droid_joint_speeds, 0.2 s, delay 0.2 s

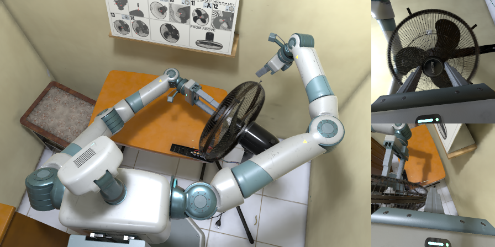R joints 108 63 -106 78 -62 79 -40, 659 -456 1074, 13 39 -91, 80 -58 -14, 0. L joints 54 -7 -58 53 -51 78 3, 514 -290 989, -59 -81 -1, 1 1 -100, 77. Torso joints 721. Base. Camera -163 -246 2259, 43 6 -90, 8 -100 -3

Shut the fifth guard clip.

[0.00, 0.08, 0.01, 0.06, -0.02, 0.02, -0.02, 1.00, 0.00, 0.00, 0.00, 0.00, 0.00, 0.00, 0.00, 0.48, 0.000, 0.000, 0.000, 0.00]
